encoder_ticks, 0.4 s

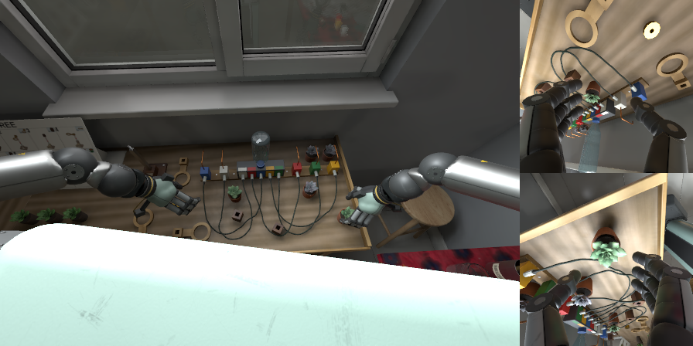R joints 72 67 -107 114 -50 -9 -45, 390 -281 864, 2 25 -97, -100 10 1, 76, tips 0 -47 145, 23 46 147, 0 46 147, -23 46 147. L joints 25 88 -60 135 -39 -19 -11, 346 286 932, 26 -31 -92, 66 75 -6, 71, tips 0 45 145, 23 -43 147, 0 -44 146, -23 -43 147. Torso joints 848. Base. Camera 118 8 1557, 48 6 -87, 12 -99 0
2863,2813,830,3340,1478,1940,1540,76,0,-47,145,23,46,147,0,46,147,-23,46,147,2328,3053,1360,3579,1605,1829,1926,71,0,45,145,23,-43,147,0,-44,146,-23,-43,147,848,0,0,2048

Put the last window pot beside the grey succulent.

2855,2827,825,3339,1487,1942,1516,76,0,-48,145,23,46,147,0,46,147,-23,46,147,2287,3159,1317,3596,1750,1864,1919,71,0,45,145,23,-43,147,0,-43,146,-23,-43,147,848,0,0,2048
